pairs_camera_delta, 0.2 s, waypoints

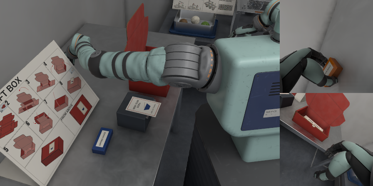R 402 -185 1075, 1 75 66, -84 -36 41, 49, tips 13 9 105, 17 70 105, 3 70 105. L -347 -113 1243, -20 81 54, 75 49 -45, 35, tips 13 -13 105, 18 -61 105, 3 -60 105. Base. Camera 1556, -1 -75 -67

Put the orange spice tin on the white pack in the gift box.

R: position x=+0 y=+0 z=+0 grip=-1 thumb thumb_x=+0 thumb_y=+0 thumb_z=+0 index index_x=+0 index_y=+0 index_z=+0 middle middle_x=+0 middle_y=+0 middle_z=+0 | L: position x=+0 y=+0 z=+0 grip=-15 thumb thumb_x=+1 thumb_y=-20 thumb_z=-4 index index_x=+0 index_y=+13 index_z=-3 middle middle_x=+1 middle_y=+9 middle_z=-2 | base forward=+0 left=+0 turn_left=+0.0
